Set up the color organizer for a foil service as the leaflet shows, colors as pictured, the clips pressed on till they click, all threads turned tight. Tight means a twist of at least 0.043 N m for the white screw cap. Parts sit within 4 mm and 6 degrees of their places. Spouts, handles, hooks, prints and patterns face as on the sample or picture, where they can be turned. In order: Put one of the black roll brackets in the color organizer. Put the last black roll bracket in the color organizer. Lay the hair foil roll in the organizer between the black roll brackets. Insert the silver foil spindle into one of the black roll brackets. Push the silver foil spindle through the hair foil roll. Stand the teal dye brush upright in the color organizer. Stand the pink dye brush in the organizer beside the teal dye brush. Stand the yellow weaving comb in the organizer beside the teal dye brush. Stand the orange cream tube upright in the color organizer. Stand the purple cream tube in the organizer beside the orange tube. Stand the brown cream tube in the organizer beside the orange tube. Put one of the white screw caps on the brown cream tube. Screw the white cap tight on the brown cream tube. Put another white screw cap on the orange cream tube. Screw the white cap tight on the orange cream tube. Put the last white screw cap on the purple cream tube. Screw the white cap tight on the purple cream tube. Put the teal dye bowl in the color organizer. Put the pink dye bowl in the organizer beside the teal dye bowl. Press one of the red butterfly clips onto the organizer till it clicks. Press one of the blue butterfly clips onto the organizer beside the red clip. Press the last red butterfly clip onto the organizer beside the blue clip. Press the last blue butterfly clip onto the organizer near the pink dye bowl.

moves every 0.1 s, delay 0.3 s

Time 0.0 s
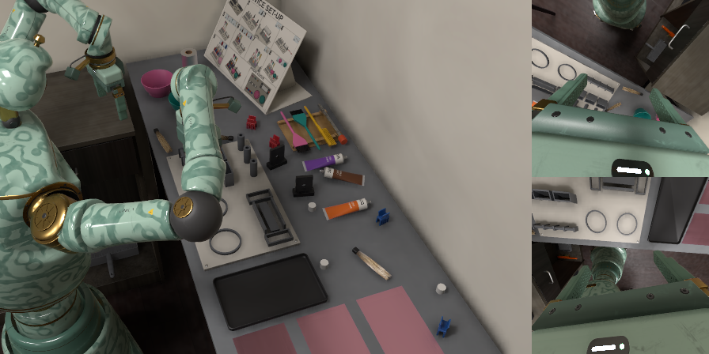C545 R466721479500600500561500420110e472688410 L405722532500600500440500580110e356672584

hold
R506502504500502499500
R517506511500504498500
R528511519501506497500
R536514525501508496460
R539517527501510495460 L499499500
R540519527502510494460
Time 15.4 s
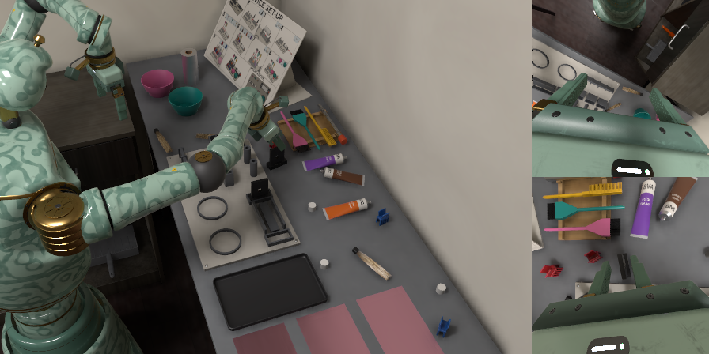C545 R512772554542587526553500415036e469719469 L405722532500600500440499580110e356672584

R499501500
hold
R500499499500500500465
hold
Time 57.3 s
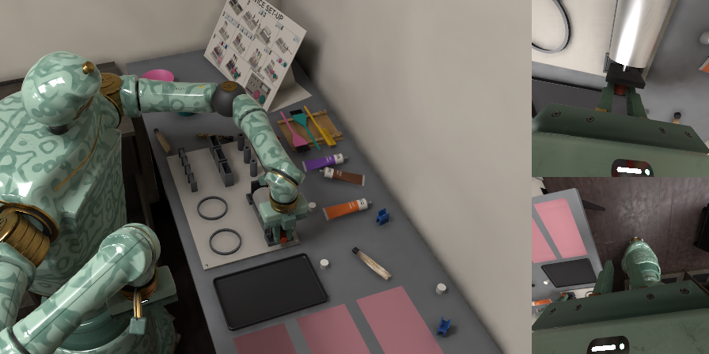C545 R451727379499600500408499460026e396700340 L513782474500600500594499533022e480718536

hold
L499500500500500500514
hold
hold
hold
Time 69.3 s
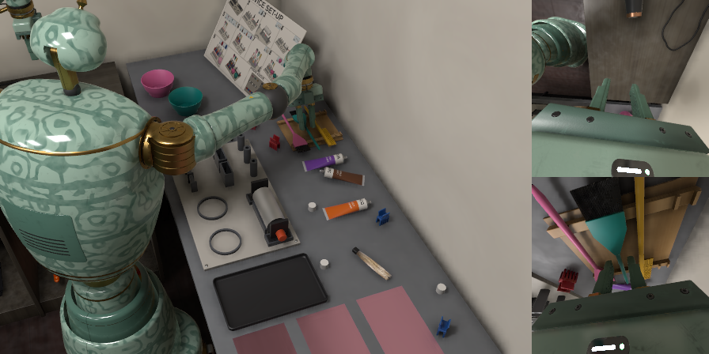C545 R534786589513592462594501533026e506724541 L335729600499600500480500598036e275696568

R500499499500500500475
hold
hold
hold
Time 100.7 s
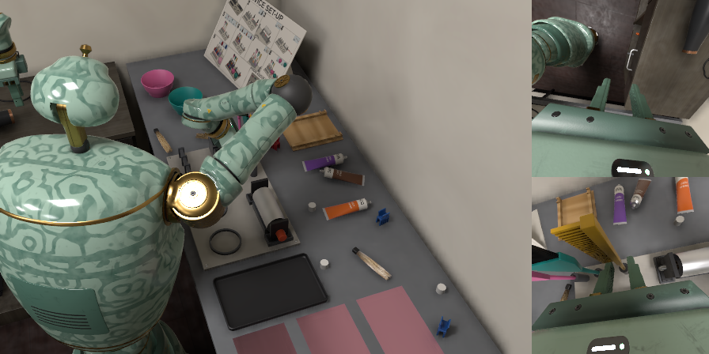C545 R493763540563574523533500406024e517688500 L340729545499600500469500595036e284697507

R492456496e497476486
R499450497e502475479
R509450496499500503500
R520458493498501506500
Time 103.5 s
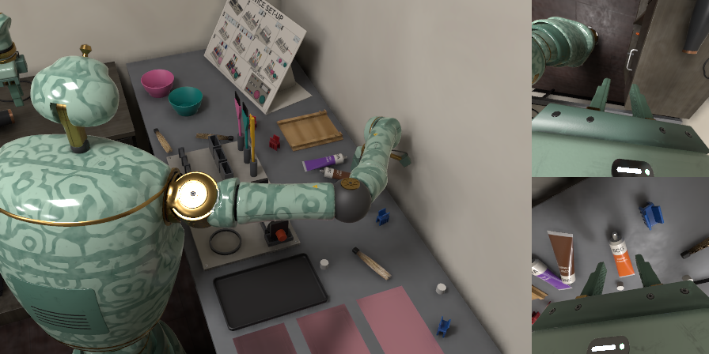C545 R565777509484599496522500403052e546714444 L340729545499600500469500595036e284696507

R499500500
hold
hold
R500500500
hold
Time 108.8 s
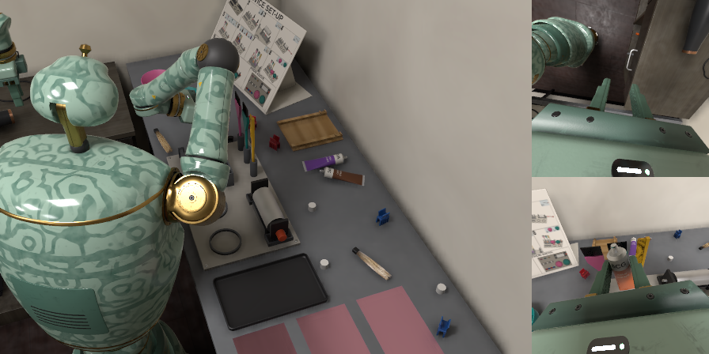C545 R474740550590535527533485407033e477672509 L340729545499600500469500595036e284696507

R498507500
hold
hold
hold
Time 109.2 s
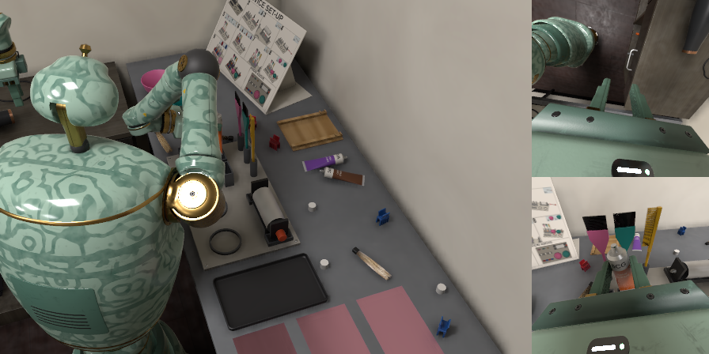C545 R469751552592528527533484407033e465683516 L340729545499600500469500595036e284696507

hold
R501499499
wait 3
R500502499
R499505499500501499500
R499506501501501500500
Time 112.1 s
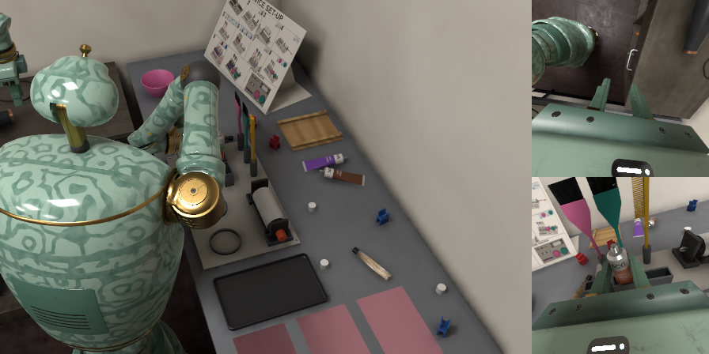C545 R471766548590529532533501406033e465693520 L340729545499600500469500595036e284696507

hold
hold
hold
hold
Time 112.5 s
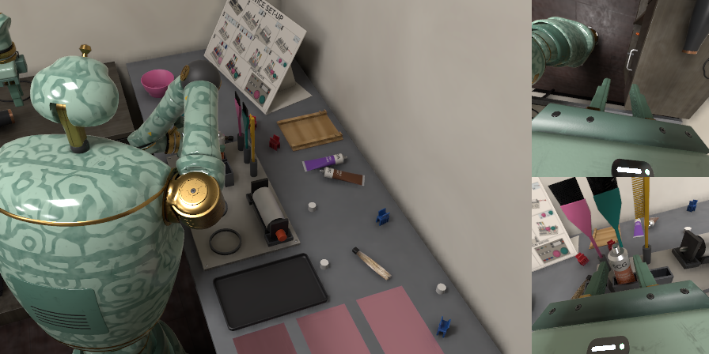C545 R471766548590529532533501406045e465693520 L340729545499600500469500595036e284696507

R495498498
R488495495
R480491492
R477486491e485492496
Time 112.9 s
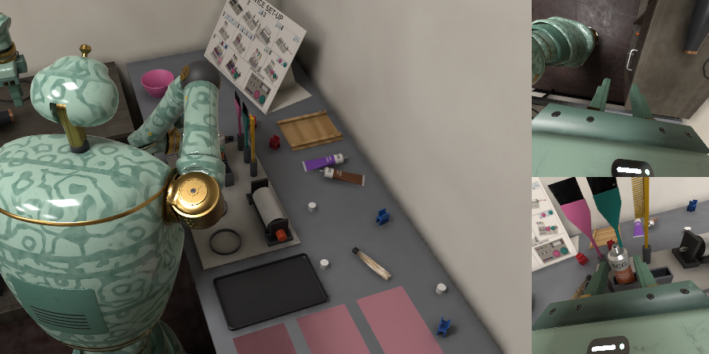C545 R470766548590529532533501406045e465693520 L340729545499600500469500595036e284697507

R484474494500500501500e496482493
R497463497499500504500
R516458500498501508500
R529459503498501512500e549458477
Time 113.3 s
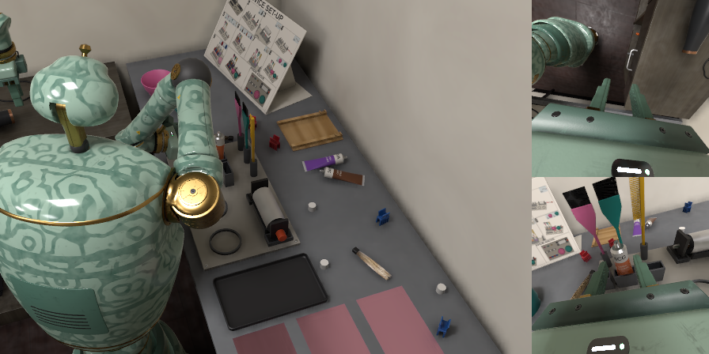C545 R462761545590529532533501406045e460691519 L340729545499600500469500595036e284696507

R537461504497501515500
R539462504496501516500
R540463504496501517500
R540468504496501517500
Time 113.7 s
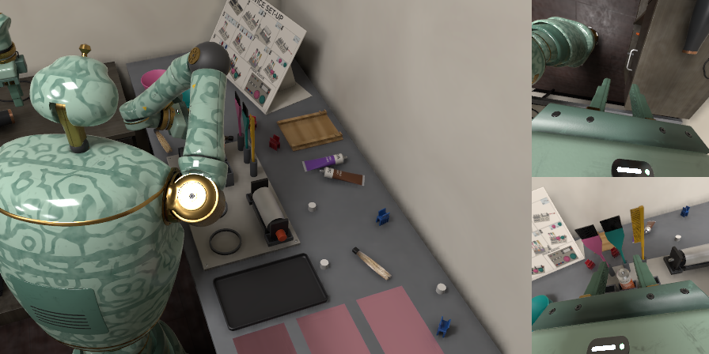C545 R470744546586542531533502405045e472676513 L340729545499600500469500595036e284696507

R543478504496501518500
R545491504496501519500
R545508505496502519500
R545520505495502519500
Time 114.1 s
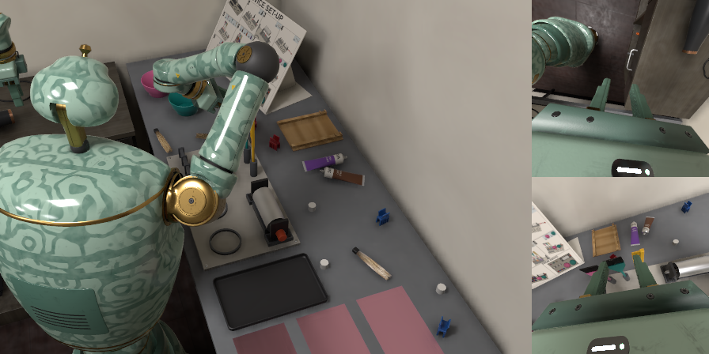C545 R486730548573563526531504405045e499667498 L340729545499600500469500595036e284697507

R543530504495502518500
R542533504495502518500
R542536504495502518500
R542535503495502518500
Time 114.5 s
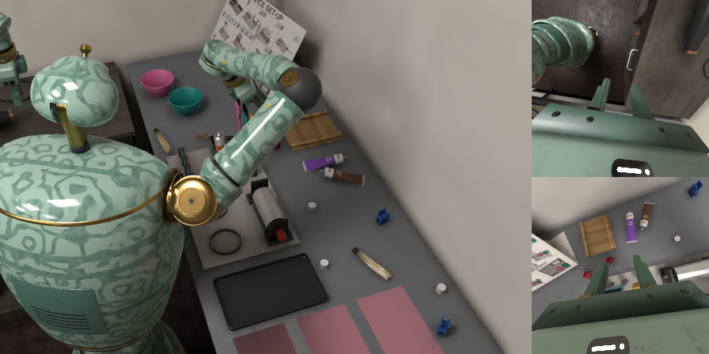C545 R505734550553583520527506404045e521674485 L340729545499600500469500595036e284697507

R542536503495502518500
R542535504495502518500
R540535504495501517500
R539536504495501517500
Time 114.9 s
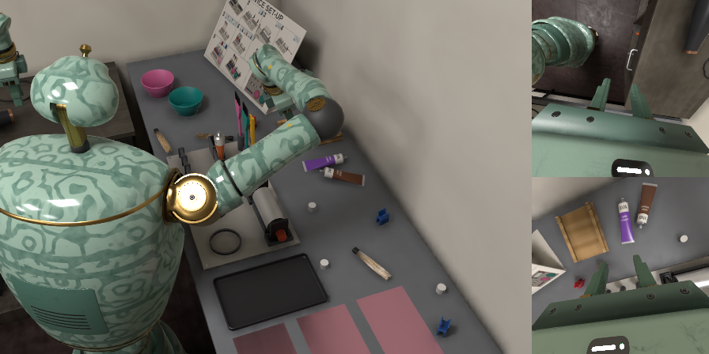C545 R523749552529595511523505403045e533688479 L340729545499600500469500595036e284697507

R539538504495502517500
R538536504495502516500
R533531503495502513500
R526525503496501511500
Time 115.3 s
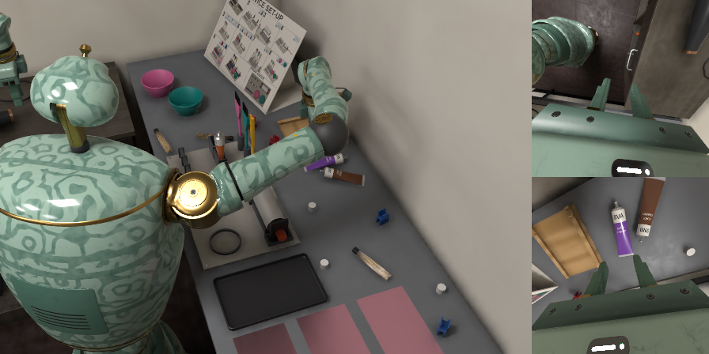C545 R539764554503600503520502402045e537700479 L340729545499600500469500595036e284697507

R514514502498500506500
hold
hold
hold
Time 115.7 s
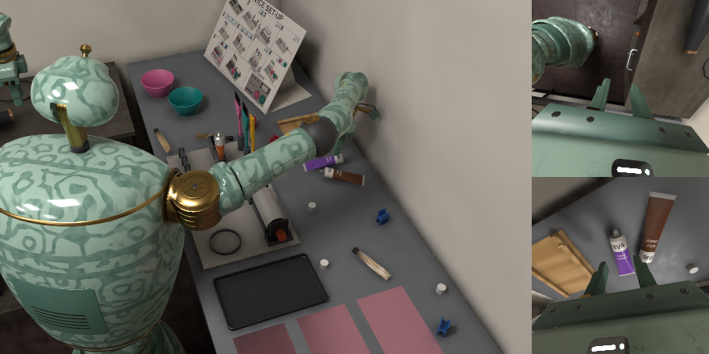C545 R552777556484599497518500402045e532710490 L340729545499600500469500595036e284696507

R499511499500501500500
R499523498
R500528498500501500500
R500524499
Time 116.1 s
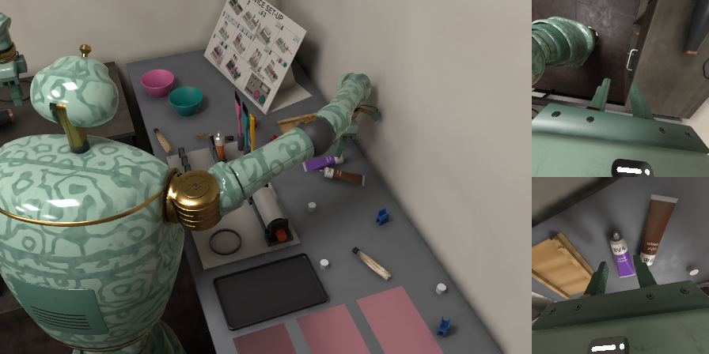C545 R552777556484599497518500402045e531712492 L340728545499600500469500595036e284696507

R500514500
R500505500
hold
hold
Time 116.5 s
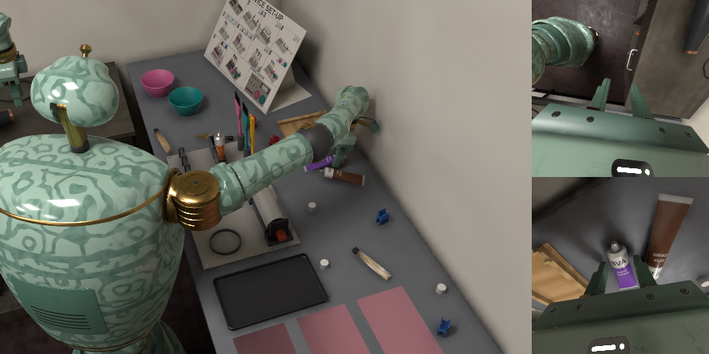C545 R552788555484599497517500401045e530717493 L340729545499600500469500595036e284696507

R499499500500500500487
hold
hold
hold
hold
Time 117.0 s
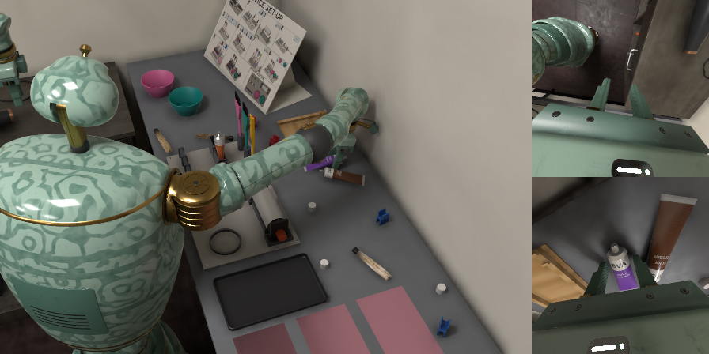C545 R552789555484599497517500401039e530718493 L340729545499600500469500595036e284696507

hold
R500490499500500500497
R499478499
R495465498501500497500
R489457497502499494497
R481452495503498490500
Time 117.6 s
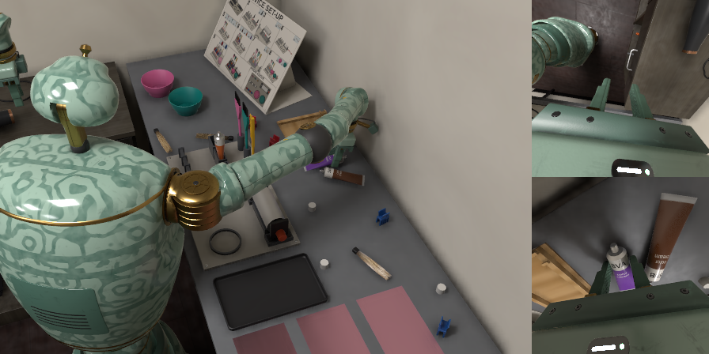C545 R552788555484599497517500401033e530717493 L340729545499600500469500595036e284697507

R475452494504497487500
R472453493504497486500
R471452493504497486500
R471452493504497485500
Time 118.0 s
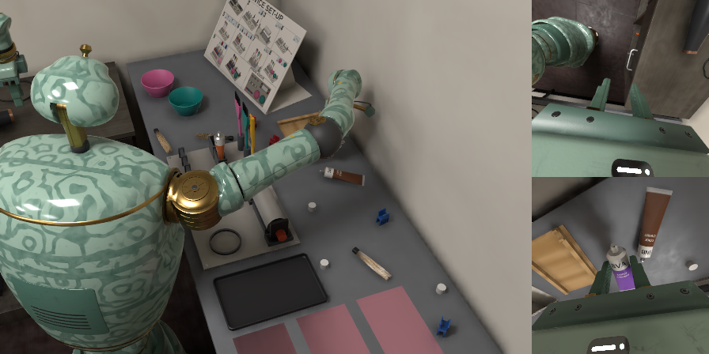C545 R548771554492600499518501402033e535706484 L340729545499600500469500595036e284696507

R470451493503496485500
R470451493503497485500
R471451494503497485500
R471451494503497485500
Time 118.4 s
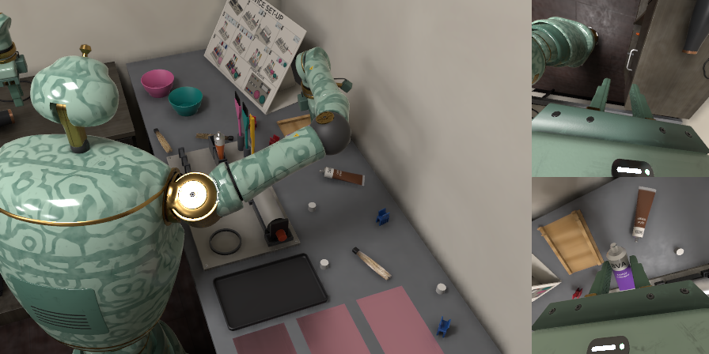C545 R537751551514599506523503403033e537695475 L340729545499600500469500595036e284696507

R471451493502497485500e483471504
R470453493502497484500e480470505
R468457493503497483500e477471507
R466468492503497482500e475474510
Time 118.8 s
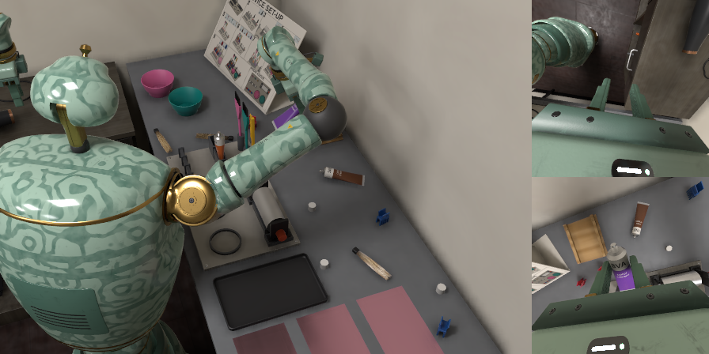C545 R525731548535593512528502404033e532682474 L340729545499600500469500595036e284696507

R464480492503497481500e473477513
R463488492503497480500
R462493491502498480500
R462504491502498481500
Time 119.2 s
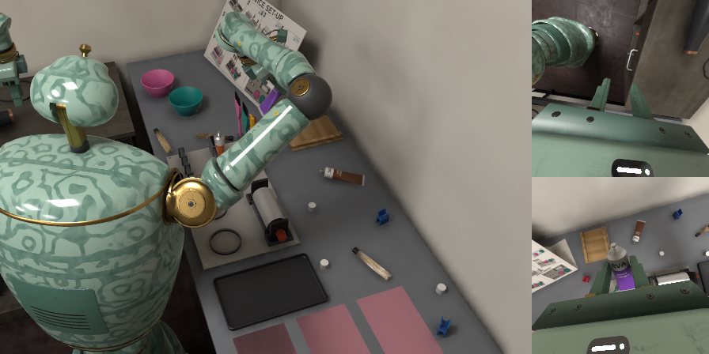C545 R511714545556581518532499405033e524671476 L340729545499600500469500595036e284696507

R463515491502498481500
R464527491501498481500
R464534491501498481500
R465539492501499483500e437510539
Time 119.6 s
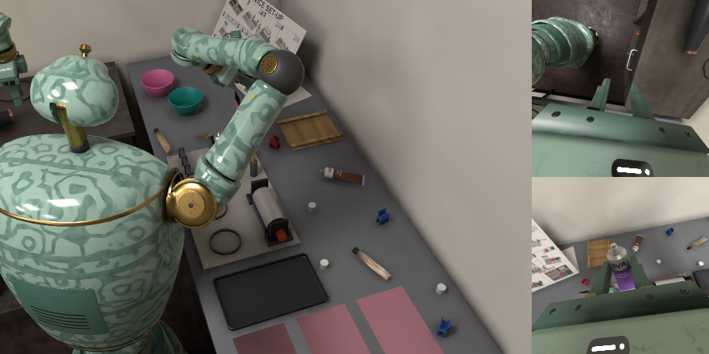C545 R495712542576561523534493406033e508661484 L340729545499600500469500595036e284696507

R468541492501499485500e435517536
R479547495501499490500e450526533
R490552497501499495500e471536532
R498548499500500499500e486535526
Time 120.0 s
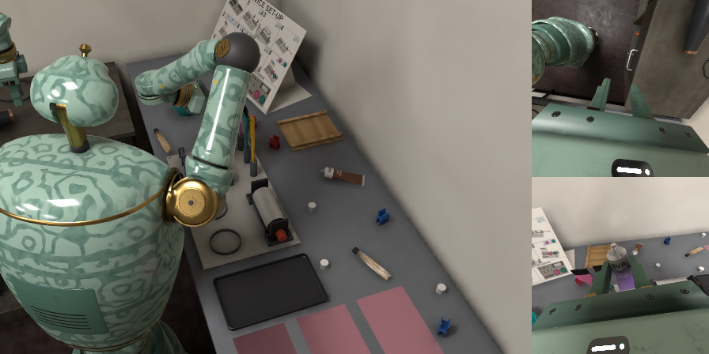C545 R481725538589538526533486407033e485661499 L340729545499600500469500595036e284696507

R500539499e489527518
R499521499
R499507498
hold
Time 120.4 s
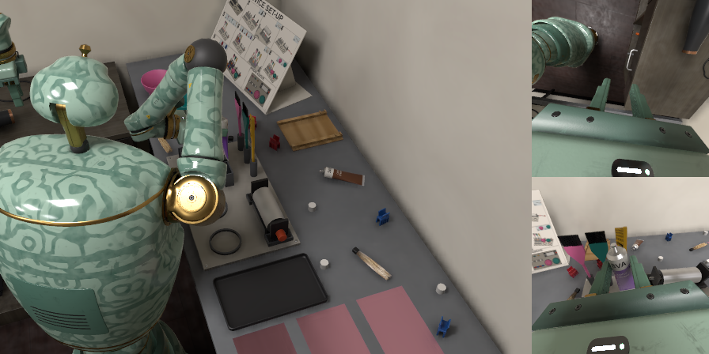C545 R475746537592528527532484407033e469674512 L340729545499600500469500595036e284697507

R501500500
hold
R500503500
R500506500500501500500
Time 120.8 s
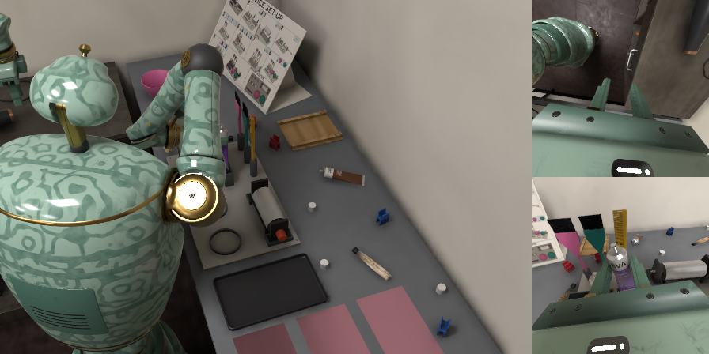C545 R475751537592528527532484407033e468678514 L340729545499600500469500595036e284696507

R500507501501501501500
R500505501503501501500
R501503498505500502500
R501502495506500502500
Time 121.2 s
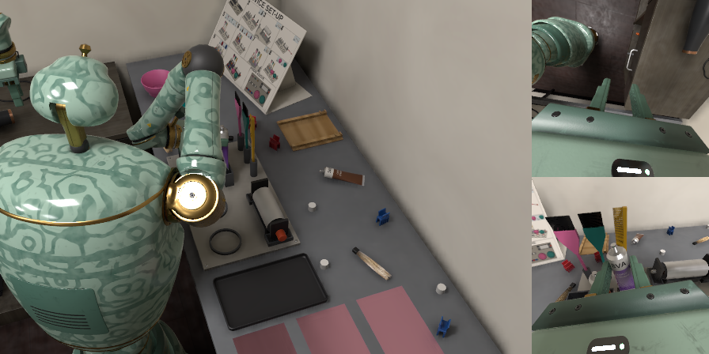C545 R475753537592528527532484407033e468679515 L340729545499600500469500595036e284696507

R502502494507500503500
R502502494508500503500
R502504494507500502500
R502507495505500502500
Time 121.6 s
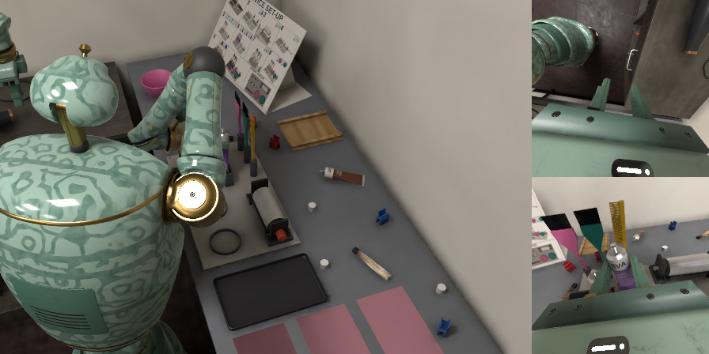C545 R475754537592529528532490406033e468681515 L340729545499600500469500595036e284696507

R501512496503500501500e493506503
R501517497e491511505
R500521498
R500521499
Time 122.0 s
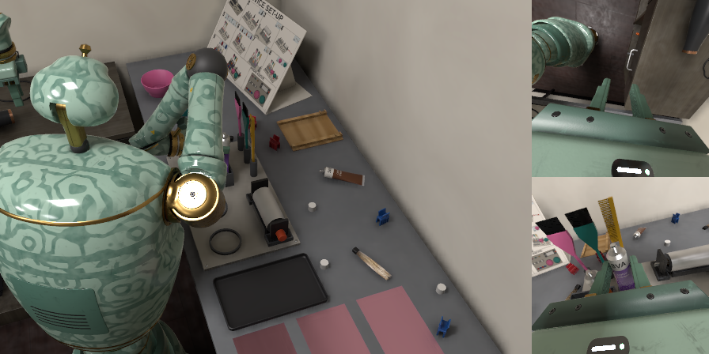C545 R476756535590529531532500405033e470682516 L340729545499600500469500595036e284696507

R501514500
hold
hold
hold
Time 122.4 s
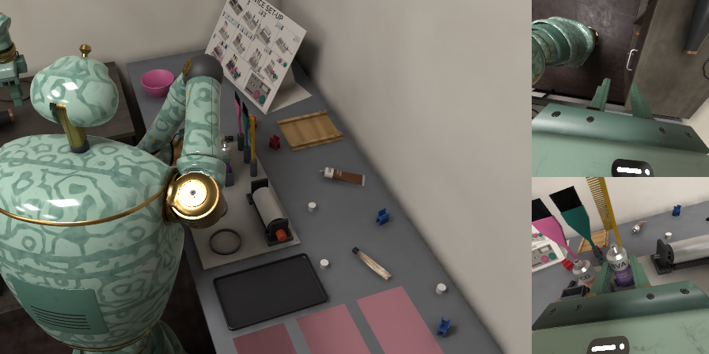C545 R476764534591529531532501405033e467688519 L340729545499600500469500595036e284697507

R500500499500500500511
hold
hold
hold
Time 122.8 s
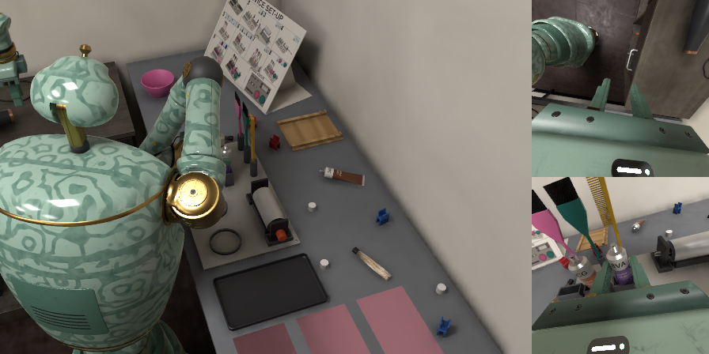C545 R476766534590529531532501405033e467689519 L340729545499600500469500595036e284697507

hold
hold
hold
hold
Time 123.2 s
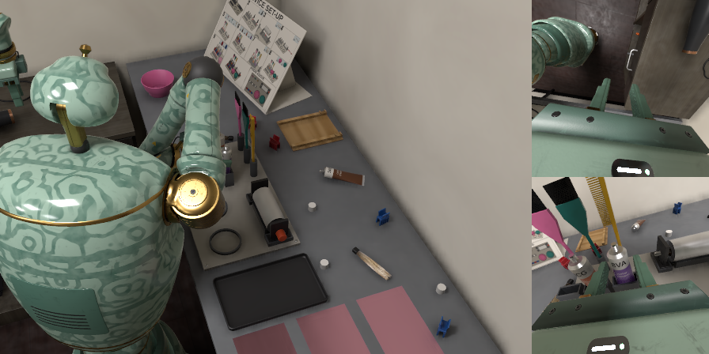C545 R476766534590529531532501405044e467689519 L340729545499600500469500595036e284697507

hold
R495498498
R489495496
R481492493
R478488491
R482478493
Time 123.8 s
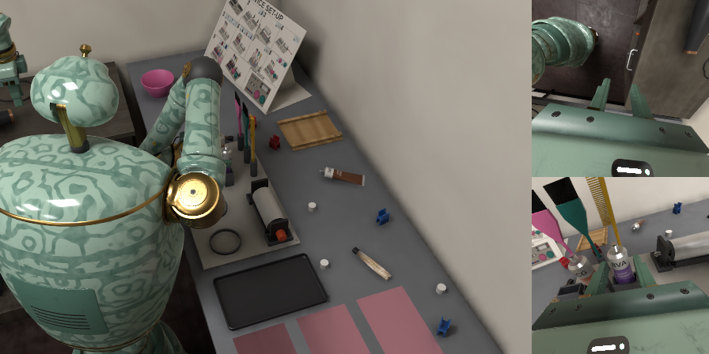C545 R475766534590529531532501405044e466689519 L340729545499600500469500595036e284697507

R493466496500501501500
R510459499500503503500e524463483
R524458501500504505500e541462479
R534459503500505507500
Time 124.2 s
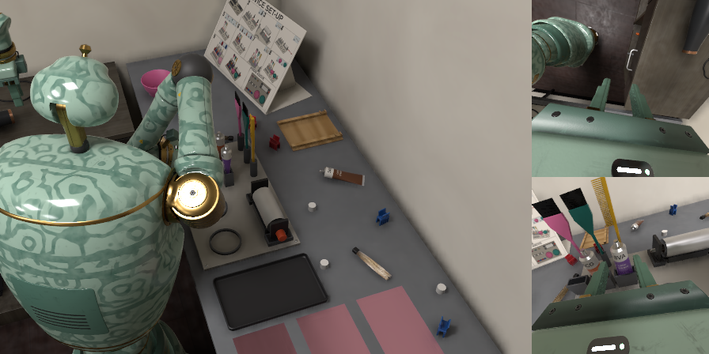C545 R468760531590529531532501405044e460685517 L340729545499600500469500595036e284697507

R537461504500505507508
R539463504500506507500
R541466504500506508500
R545477504499507509500
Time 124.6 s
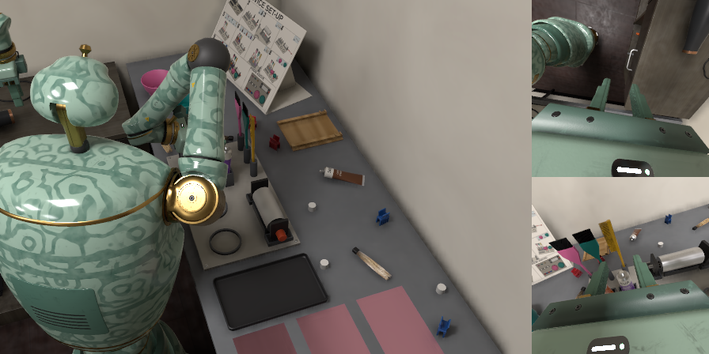C545 R476743531589536527528503404044e475670508 L340729545499600500469500595036e284697507

R550488505499508509500e550500471
R552498505499508509500
R553502506500508510500e548516476
R553504505500509510500e545521478
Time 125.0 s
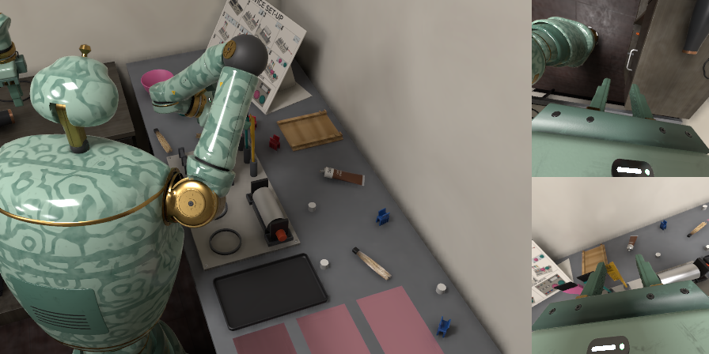C545 R493730533586547519518505402052e495661493 L340729545499600500469500595036e284697507

R553505505499509509500e541525480
R553506506499509509500e535526483
R552509506499509509500e529525486
R550515505499509508500e526529491
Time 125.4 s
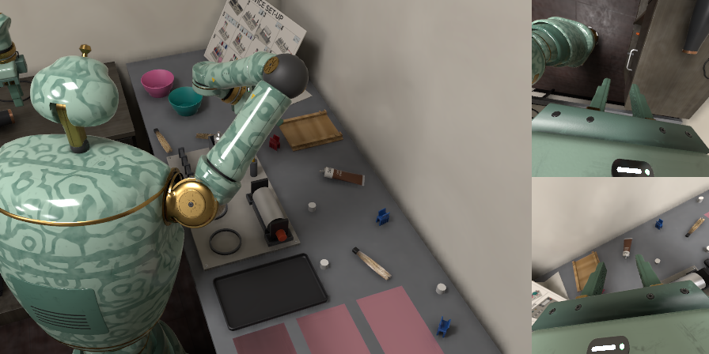C545 R515730536580559508505506400052e515666483 L340729545499600500469500595036e284696507

R546523504499508507500e521530496
R540534504499507506500e516530501
R531542504499506505500
R520549503499504503500
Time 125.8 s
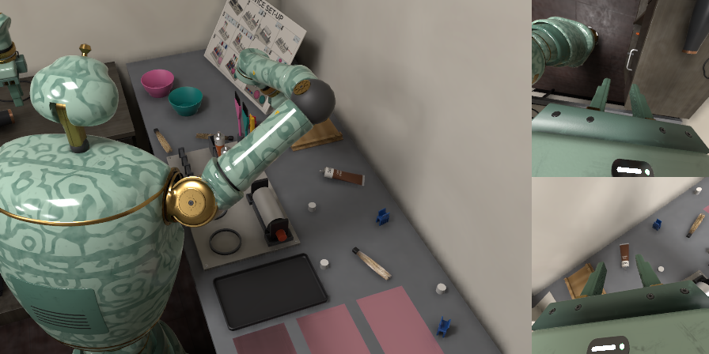C545 R536734538571570497492504400052e528677477 L340728545499600500469500595036e284696507

R512552501500502502500
R507555501
R506554501501501501500
R505547500500501501500
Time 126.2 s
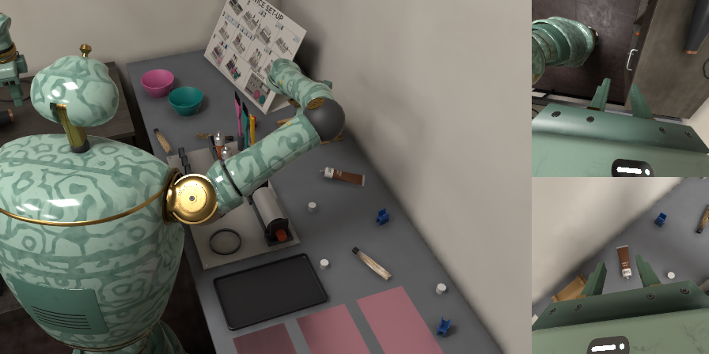C545 R550750540565575489483501402052e534689478 L340729545499600500469500595036e284696507

R504537500
R502521500
R500507500
hold
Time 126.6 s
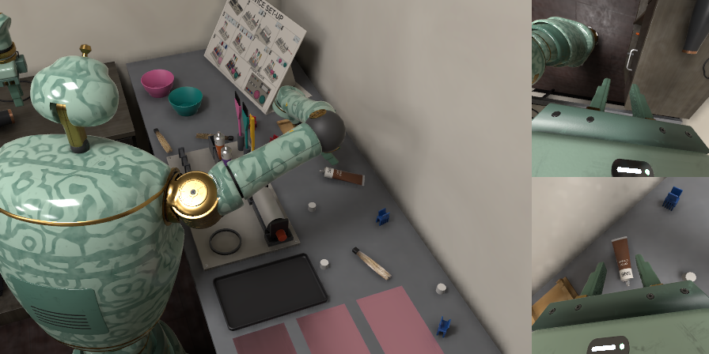C545 R553772540563576488481500402052e535701482 L340729545499600500469500595036e284696507

hold
R500511499500499501500
R500522498500498500500
R500527498
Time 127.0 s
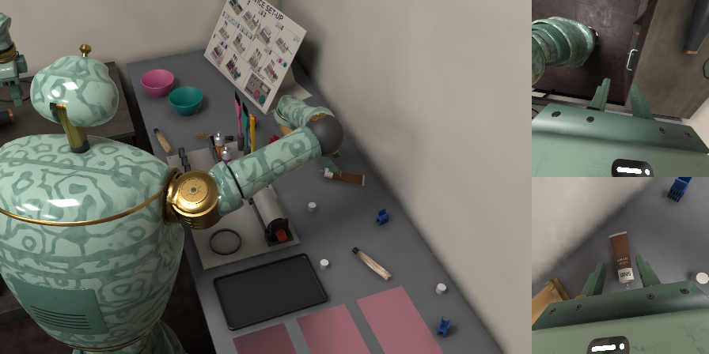C545 R554777541563576488481500402052e535703484 L340728545499600500469500595036e284696507

R499523499
R499514500
hold
hold
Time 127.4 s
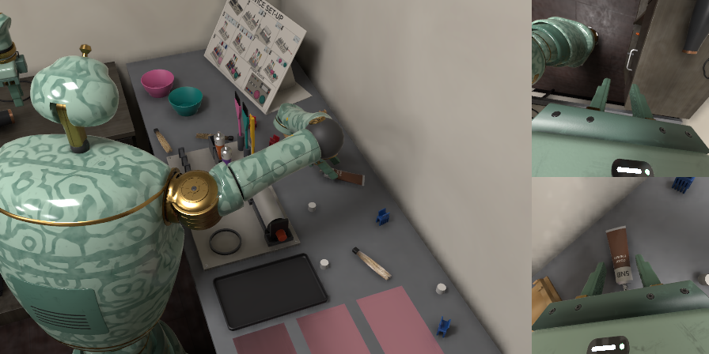C545 R554785540564576489483500402052e535707485 L340729545499600500469500595036e284696507

hold
R500499499500500501479
hold
R500500499500500500500
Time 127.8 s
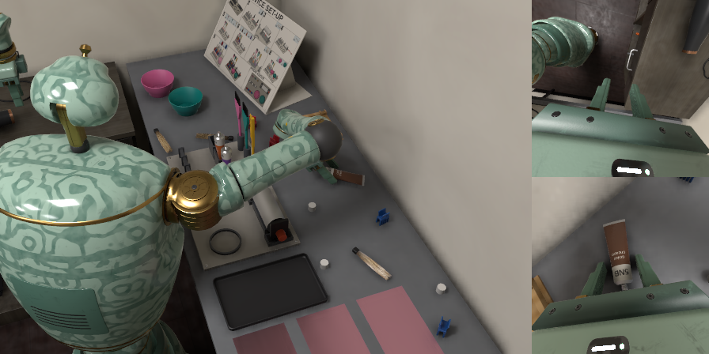C545 R553788540564576489483500402052e535709486 L340729545499600500469500595036e284696507

hold
hold
R500500500
hold
